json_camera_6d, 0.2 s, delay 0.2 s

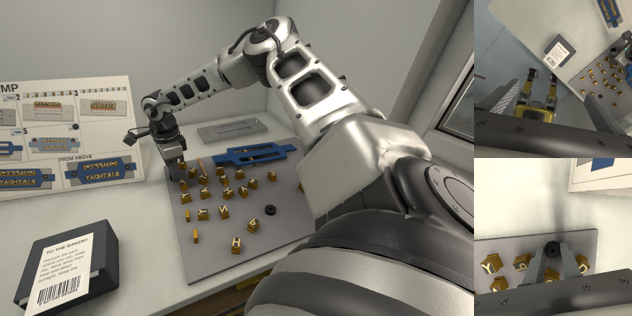R -182 47 614, 0 81 58, -50 -50 71, 25. L -271 -88 128, 0 82 58, 58 -47 67, 110. Base. Head -55 35. Camera 1278, 0 -82 -58
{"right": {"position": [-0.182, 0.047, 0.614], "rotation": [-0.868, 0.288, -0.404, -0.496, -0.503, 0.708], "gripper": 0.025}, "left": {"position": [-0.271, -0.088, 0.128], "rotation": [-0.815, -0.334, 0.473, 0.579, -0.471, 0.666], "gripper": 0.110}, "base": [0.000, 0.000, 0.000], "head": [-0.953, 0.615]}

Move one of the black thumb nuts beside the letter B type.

{"right": {"position": [-0.182, 0.049, 0.616], "rotation": [-0.868, 0.285, -0.407, -0.496, -0.497, 0.712], "gripper": 0.042}, "left": {"position": [-0.271, -0.088, 0.128], "rotation": [-0.815, -0.334, 0.473, 0.579, -0.471, 0.666], "gripper": 0.110}, "base": [0.000, 0.000, 0.000], "head": [-0.953, 0.615]}
